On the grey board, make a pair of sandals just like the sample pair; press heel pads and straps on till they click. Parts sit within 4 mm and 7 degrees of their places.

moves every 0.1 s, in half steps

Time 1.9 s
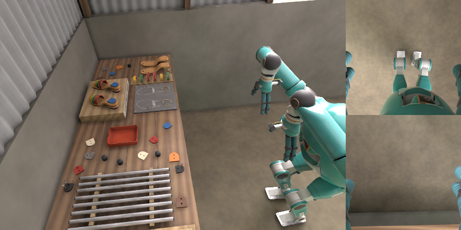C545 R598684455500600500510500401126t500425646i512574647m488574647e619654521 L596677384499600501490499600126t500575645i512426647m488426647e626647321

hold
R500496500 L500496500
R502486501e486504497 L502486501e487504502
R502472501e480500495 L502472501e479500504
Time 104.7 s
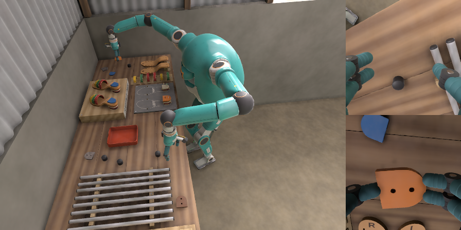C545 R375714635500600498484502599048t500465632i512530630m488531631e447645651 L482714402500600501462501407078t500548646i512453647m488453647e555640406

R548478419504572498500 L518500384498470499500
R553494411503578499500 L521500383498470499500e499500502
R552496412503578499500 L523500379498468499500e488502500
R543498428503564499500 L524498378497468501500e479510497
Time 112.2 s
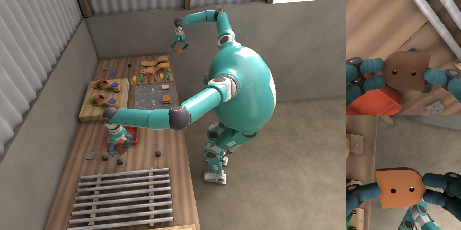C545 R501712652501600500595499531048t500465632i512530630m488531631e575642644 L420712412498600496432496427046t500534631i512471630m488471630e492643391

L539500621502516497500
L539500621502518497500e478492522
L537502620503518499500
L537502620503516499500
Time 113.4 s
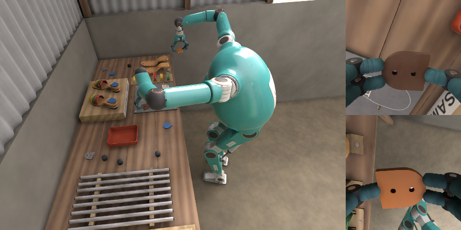C545 R501712652501600500595499531048t500465632i512530630m488531631e575642644 L446713491500600498409499458046t500534631i512471630m488471630e469643422

L537500620503516499500
L537504620501516498500
L537500620500516500500
L538500618502516501500
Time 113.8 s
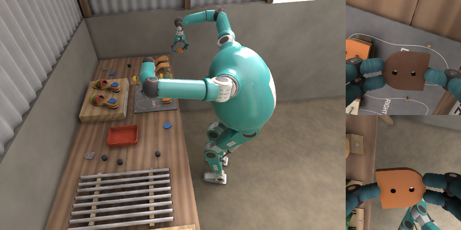C545 R501712652501600501595499531048t500465632i512530630m488531631e575642644 L454713518500600498405500469046t500534631i512471630m488471630e464644445

L538502618503516499500
L539502621503518499500
L537500620502518501500e519504617
L537502620502516501500e529504615
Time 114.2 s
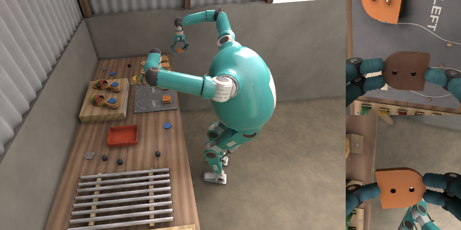C545 R501712652501600501595499531048t500465632i512530630m488531631e575642644 L463713544501600499402500482046t500534631i512471630m488471630e465646470

L537506617503516499500
L534512607503514499500
L524524576502510501500
L513532542502506501500
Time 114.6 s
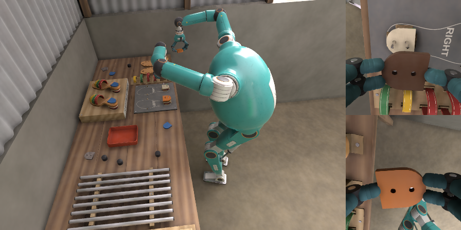C545 R501712652501600500595499531048t500465632i512530630m488531631e575642644 L470716566501600499400501492046t500534631i512471630m488471630e474650492

L503524515
hold
hold
hold
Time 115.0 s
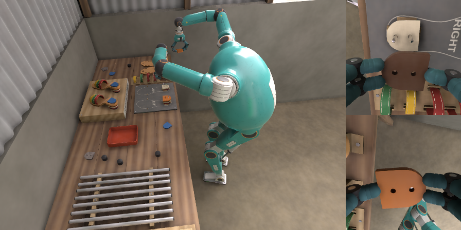C545 R501712652501600500595499531048t500465632i512530630m488531631e575642644 L470719568501600500400501493046t500534631i512471630m488471630e475652494

L503500483499496502500t500491496m500506499
L505500466498494503500
L507504463498492503500
L506508469498494503500
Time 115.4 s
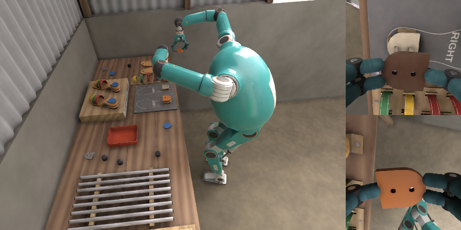C545 R501712652501600500595499531048t500465632i512530630m488531631e575642644 L471720563499600499401499489046t500533630i512470630m488471630e472651489

L504510481499496502500
L500510491
L501514498
L500516500
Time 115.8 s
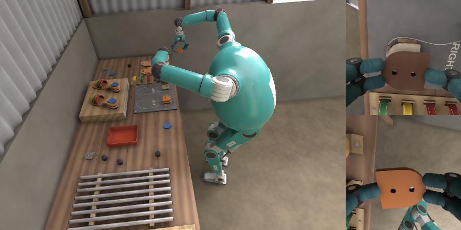C545 R501712652501600500595499531048t500465632i512530630m488531631e575642644 L472722560498600499401498487046t500533630i512470630m488471630e471651487

L502522501
L500530500
L500534500
L500530500
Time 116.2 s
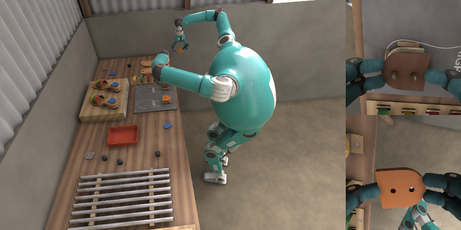C545 R501712652501600500595499531048t500465632i512530630m488531631e575642644 L472728560498600499401498487046t500533630i512470630m488471630e471655488

L500518500
hold
hold
Rt500510498i500492497 Lt500494498i500506499m500505499
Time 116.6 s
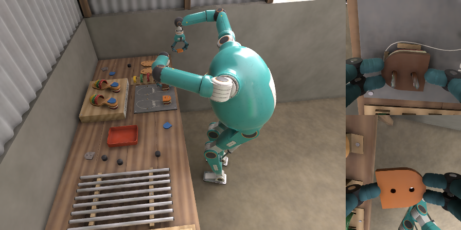C545 R501712652501600500595499531048t500465632i512530630m488531631e575642644 L472731560498600499401498487046t500533630i512470630m488471630e471656488

R498500495 L500498500t500498500i500502500m500502500
R492500470500502500500 L500496500t500501501i500499500m500499500
R482500439500504500500 L500490500t500502503i500498500m500498500
R474502412500506500500 L500468500t500502504i500497502m500496501
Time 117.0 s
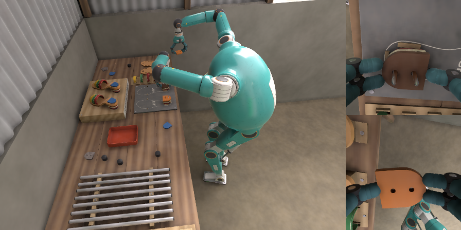C545 R498712643501600500596499529048t500464632i512529630m488531631e573642644 L472729560498600499401498487050t500536632i512469631m488470631e471656488

R469502393500508500500 L499442497500504500500t500504506i500496504m500496503
R465502383500508500500 L499428474500520500500t500508512i500491514m500490514
R466502382500508500500 L501432445498542499500i500493512m500492513
R464502381499508502500e431520493 L501456418499564497500
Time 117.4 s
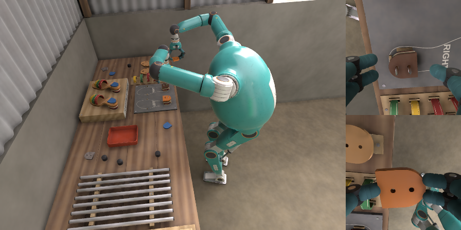C545 R491713617501600501597499523048t500464632i512529630m488531631e563646644 L472714552498600499400498509068t500544644i512459644m488459643e469647481

R465502383499508502500e425514487 L503484398499582497500i500496504m500495504
R464504381498508499500 L503498389498590496500
R466504382498508499500 L504502387498590496500
R465500383497508501500 L502498391499588497500t500501500m500499501
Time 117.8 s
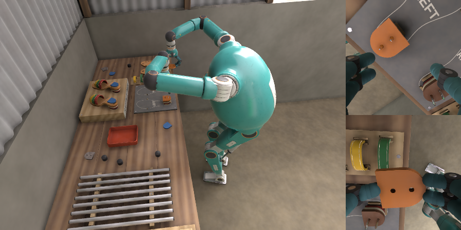C545 R484713591501600500598499517048t500464632i512529630m488531631e544651640 L473714528498600500428499569072t500544645i512456646m488455646e464646458

R466502382497510501500 L503500389497590498500
R466502382500510500500 L503500389497590498500t500501500e509494395
R465504383500508500500e406510435 L503500389498590496500e518492388
R468512390500506500500 L503500389499590497500e528496387
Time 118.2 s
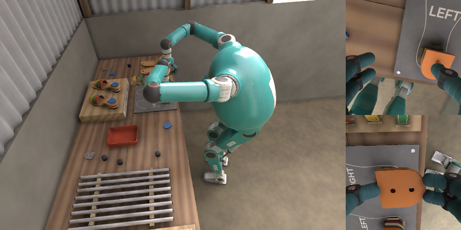C545 R476714565501600500599499511048t500464632i512529630m488531631e523655628 L473714504499600499487500599073t500545646i512456646m488455647e466645434

R470522400499506502500 L503500389499590497500e537498390
R478530425497506501500 L503500389499590497500e549492390
R487528454 L503506394499586497500
R494520478 L504528403498578499500
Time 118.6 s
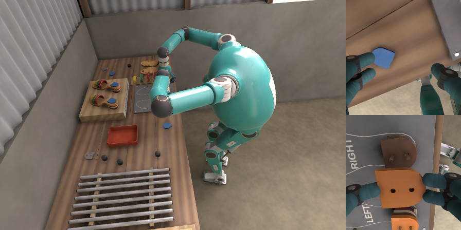C545 R472720551501600500600499508048t500464632i512529630m488531631e512659616 L474715480499600500550501586073t500545646i512456646m488455647e476644409

L502550420498566499500
L502554448498546499500
L502546471498526499500
L501526487
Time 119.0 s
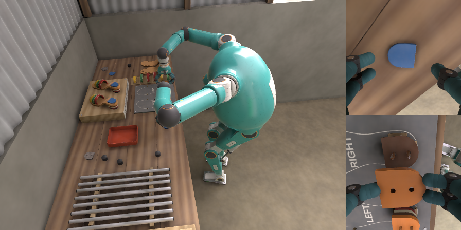C545 R472720550501600500600499508048t500464632i512529630m488531631e511660615 L474726470499600499573501568073t500545646i512456646m488455647e483647399

L498508496500502500500
hold
L500500500
R501500503
R499504518
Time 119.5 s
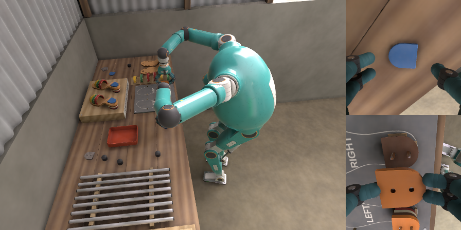C545 R472720551501600499600499508048t500464632i512529630m488531631e511660616 L474726470499600499574501568073t500545646i512456646m488455647e483648398

R499506534
R497508537
R497508533
R498510520
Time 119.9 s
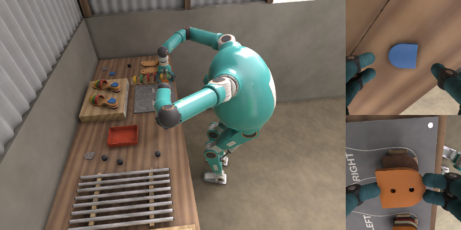C545 R472722558501600499600499508048t500464632i512529630m488531631e515660620 L474726470499600499574501568073t500545646i512456646m488455647e483648398

R500512509
R501514503
R500518500
R501530498
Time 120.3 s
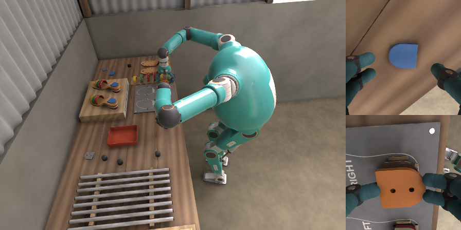C545 R472725559501600499600499508048t500464632i512529630m488531631e516662621 L474726470499600499573501568073t500545646i512456646m488455647e483648398

R500538500
R500526500
R500510500
hold
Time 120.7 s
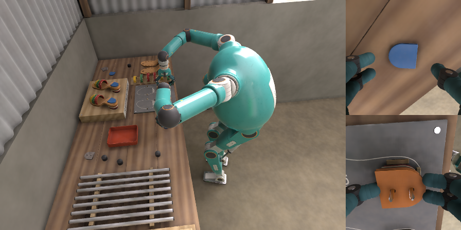C545 R472730559501600499600499508048t500464632i512529630m488530631e516665620 L474726470499600499574501568073t500545646i512456646m488455647e483648398

hold
R500500500t500505498i500496499m500496499
R500498500t500500501i500499500m500499500
Rt500498502i500501500m500501500
R500498500t500498504i500503502m500503502
R500498500t500496506i500504504m500504504
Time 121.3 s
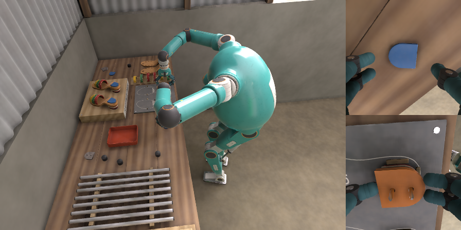C545 R472730559501600499600499508053t500461635i512531631m488532632e516664620 L474726470499600499574501568073t500545646i512456646m488455647e483648398

R500494500t500494508i500510512m500510512
R500482500t500488510i500513514m500514514
R500470500t500492506i500510510m500509509
R500466500t500496503i500508505m500507504
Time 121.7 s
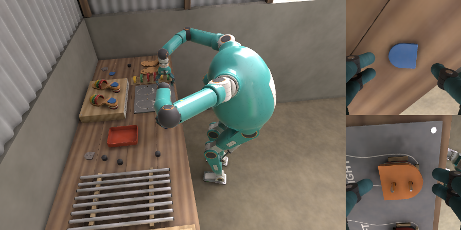C545 R472725559501600499600499508078t500450645i512545645m488546645e516663621 L474726470499600499574501568073t500545646i512456646m488455647e483648398

R500468500i500504502
R500470500m500502501
R500474500
R500486500
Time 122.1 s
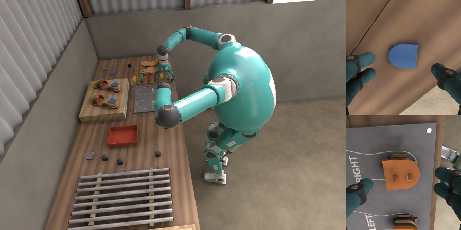C545 R472719559501600499600499508080t500451645i512548646m488549646e516659621 L474726470499600499574501568073t500545646i512456646m488455647e483648398

hold
R500500500
hold
Rt500499500
Rt500495501i500504501m500504501
Rt500488502i500512502m500512502
Rt500480501i500518501m500518501
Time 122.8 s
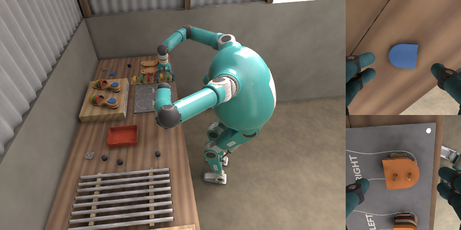C545 R472719559501600499600499508096t500443647i512556648m488556648e516659621 L474726470499600499574501568073t500545646i512456646m488455647e483648398

Rt500482500i500517500m500517500
Ri500514498m500514498
Rt500493499
Rt500496499i500505499m500505499
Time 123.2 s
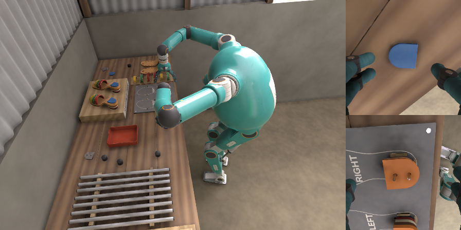C545 R472719559501600499600499508126t500427646i512573647m488573647e516659621 L474726470499600499574501568073t500545646i512456646m488455647e483648398

Ri500502500m500502500
R500498504500498500500t500504499i500495500m500495500 L500502500t500497496i500505495m500504496
R498484524501488498500t500512500i500487500m500487500 L500516500501500498500t500495494i500506494m500505495
R497472549501478498500t500512500m500488500 L501534498502498497500t500495493i500505493m500505493
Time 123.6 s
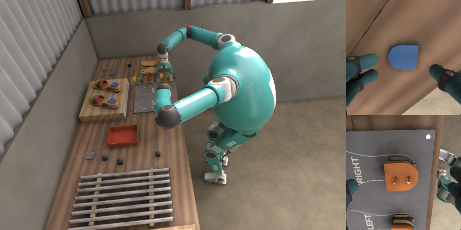C545 R471717563502600500599498514114t500433646i512565647m488565647e517658622 L474728470500600500573500568064t500541641i512461642m488460643e483648398

R493474577499464497500t500510500i500489500m500489500 L503546499504498498500t500495493i500504493m500504493
R491484596500454496500t500507500i500488500m500489500 L503552499504500498500t500496494i500504493m500504493
R492494608500450496500t500505500i500488500m500488500 L500544500501500498500i500504493m500504493e493516505
R492498611498448495500t500505500i500495500m500496500 L500530500t500498497i500504494m500505493
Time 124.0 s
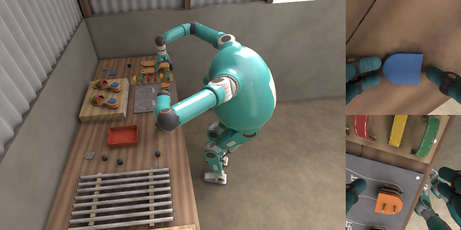C545 R470714584505600500589496546092t500442646i512551647m488552647e525656629 L474738470502600501573498568053t500536634i512467633m488466634e482653399

R491498612497446494500t500506500i500496500m500496500 L500516500i500504496m500505495
R491498612498444495500t500504500i500499500m500499500 L499512497t500498498i500504499m500505498
R490500611498444495500t500499500i500495500m500495500e528488516 L498510496t500497497i500505499m500504499
R488500610497446494500t500500499i500499500m500498500e517492510 Lt500495498i500505500m500505500
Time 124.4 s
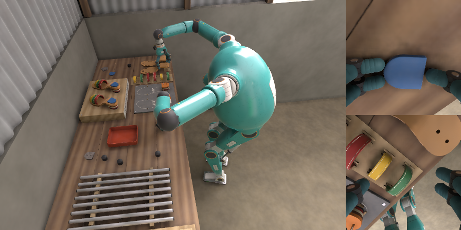C545 R468713609509600500562494578086t500446646i512549647m488549647e533654634 L474739470502600502573498568046t500534630i512472630m488471630e481654399

R490498611497446494500t500501500i500499500 Lt500495499i500505500m500505500
R491500612496446495500t500508500i500495500m500496500 Lt500500501i500504501m500504501
R490498611496446495500t500502500i500499500m500499500 L502504501t500499500i500501500m500501500
R491504610496446495500t500506500i500496500m500496500 Lt500496499i500502499m500502499
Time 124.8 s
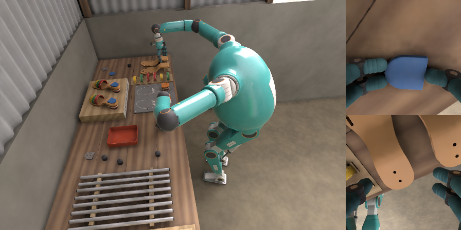C545 R465713633513599500527496596079t500450646i512546647m488547647e534655635 L474739469501600501573499568043t500533630i512474630m488473630e481654399

R489508604496450495500t500500499i500503500m500502500 Lt500492498i500504498m500504498
R491512594496454495500t500500499 L502500501
R492516574496464495500t500498500 L500480500t500493498i500505499m500505499
R495518550497474498500 L499454497500498500500t500492497i500507499m500507499
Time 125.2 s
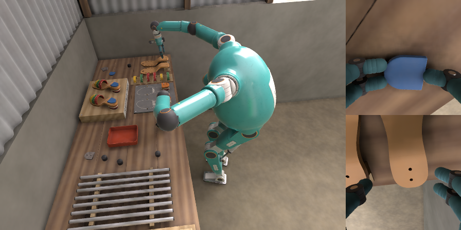C545 R464716652517599500497500600081t500450645i512548647m488548647e527657631 L474737470501600501573498569041t500532630i512474630m488473630e482653399

R496512523500486500500 L493432492500492500500
R499506506 L488420484500486500500
L485420478498482499500
L483426474498480499500
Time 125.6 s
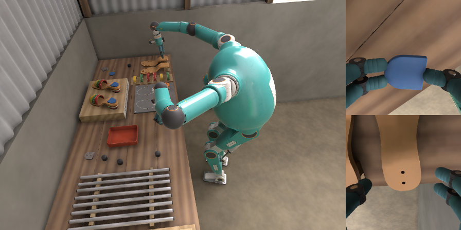C545 R464717653517599501493500600082t500449645i512549647m488548647e526658630 L471720466501600501565499576041t500531630i512474630m488474631e487645395

L483440477497482501500
L488456484497486501500
L493476492498492499500
hold
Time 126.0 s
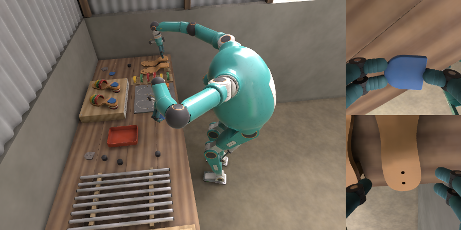C545 R464717653517599501493500600082t500449645i512549647m488548647e526658630 L469712462501600500558499582041t500531630i512474630m488474631e491641392

hold
hold
hold
R497512498t500506500i500496500m500496500
R494526494i500495500m500495500
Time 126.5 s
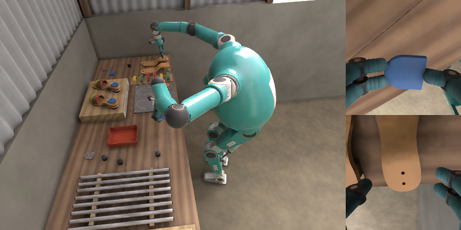C545 R463718653516599501493500600080t500450645i512548647m488548647e525658629 L469712462501600500558499582041t500531630i512474630m488474631e491641392

R494538494
R497538498i500495500m500495500
R498530499t500501500i500495500m500495500
R500516500t500501500i500495500m500495500
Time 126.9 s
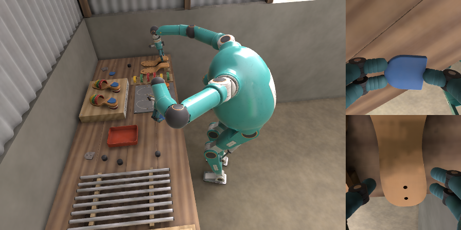C545 R463726653517599501493500600070t500455645i512542647m488542647e524662628 L469712462501600500558499582041t500531630i512474630m488474631e491641392

R500508500t500504500i500495500m500495500
Rt500505500i500495500m500495500
Rt500505500i500495500m500495500
Rt500505500i500495500m500495500
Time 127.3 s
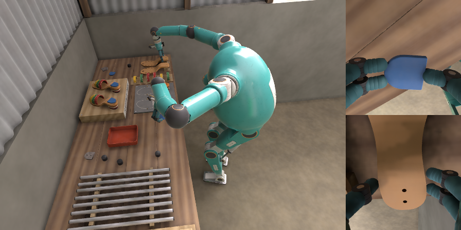C545 R463727653517599501493500600060t500459645i512537647m488537647e524663628 L469712462501600500558499582041t500531630i512474630m488474631e491641392

Rt500505500i500495500m500499500
Rt500499500i500495500
Rt500499500i500499500
Rt500513498i500491498m500489498
Rt500528493i500482495m500479495
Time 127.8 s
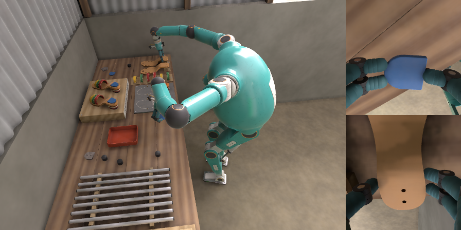C545 R463727653517599501493500600057t500461646i512533647m488536647e524663628 L469712462501600500558499582041t500531630i512474630m488474631e491641392

Rt500537487i500474492m500472492
Rt500536488m500473493
Rt500536488i500473492m500471492 Lt500493498i500508497m500508497
Rt500535488
hold
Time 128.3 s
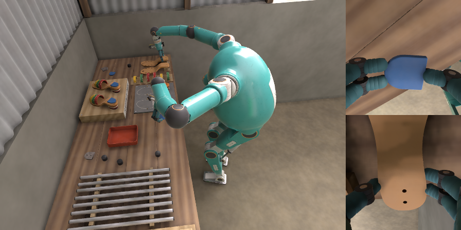C545 R463727652517599501493500600053t500463645i512532646m488535646e524663628 L469712462501600500558499582041t500532630i512474630m488474630e491641392

hold
R500498500
R500492500
R500486500
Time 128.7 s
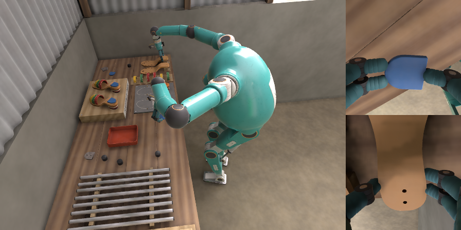C545 R463726653517599501493500600053t500463645i512532646m488535646e524662629 L469712462501600500558499582041t500532630i512474630m488474630e491641392

R500484500
R500480500
R500474500
R500470500
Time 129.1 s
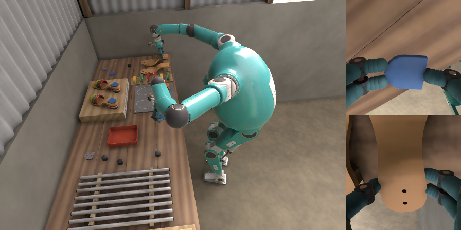C545 R463721652517599501493500600053t500463645i512532646m488535646e524660629 L469712462501600500558499582041t500532630i512474630m488474630e491641392

R500472500
R500476500
R500486500
hold
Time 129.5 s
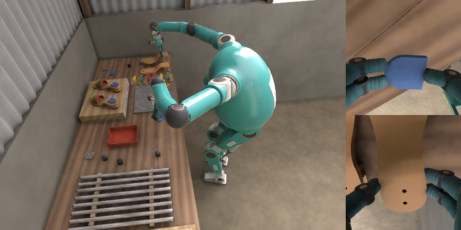C545 R463717652517599501493500600053t500463645i512532646m488535646e525658629 L469712462501600500558499582041t500532630i512474630m488474630e491641392

hold
R500488496
R503474490
R504462484
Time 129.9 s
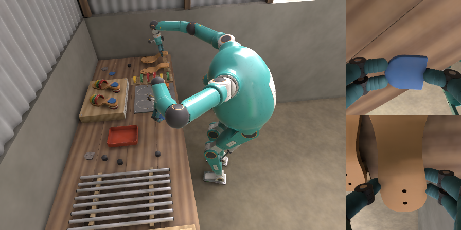C545 R463714651517599501493500600053t500463645i512532646m488535646e525657629 L469712462501600500558499582041t500532630i512474630m488474630e491641392

R504454477
R505448459
R508450442
R509464427501500503500
